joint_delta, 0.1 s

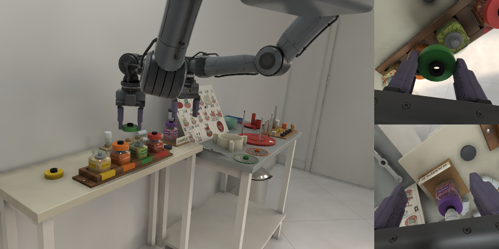R joints 30 -9 -15 57 0 -88 18, 574 -75 963, 0 0 -100, 0 100 0, 94. L joints 14 5 -24 84 68 -101 109, 465 215 963, 0 0 -100, -42 -91 0, 53. Torso joints 647. Base. Camera -434 572 1220, 81 -53 -24, -53 -84 7

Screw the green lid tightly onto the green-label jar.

R500499500499500501500500 L504438522449499563639490 B500500500
